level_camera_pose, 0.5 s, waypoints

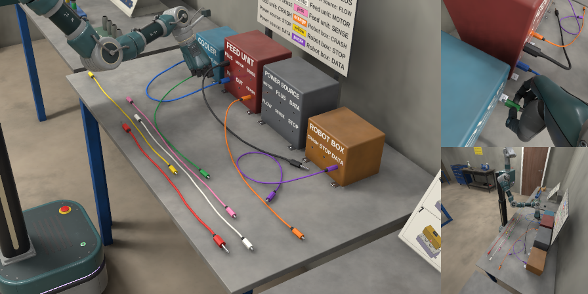R -55 952 1829, 12 91 39, 53 27 -80, 2, tips 19 35 106, 19 57 108, 7 46 62, -10 44 55, -23 42 51. Base. Camera 989, 0 57 82, 100 0 0
R486738707512591539553527420002t500500500i500500500m500500500r500500500l500500500 B500500500

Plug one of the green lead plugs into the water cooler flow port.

R489738708513591539551527419000t501510495i502490494
